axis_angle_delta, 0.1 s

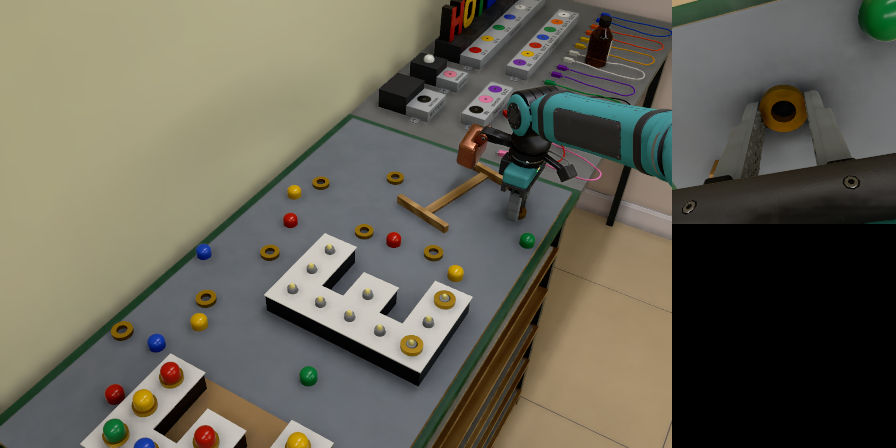R 684 -449 24, 0 0 -100, -8 100 0, 33. Camera 309 613 927, 46 -59 -66, -80 -60 -2

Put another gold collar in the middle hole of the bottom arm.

position: -0.2 2.9 1.4; gripper: 2.3
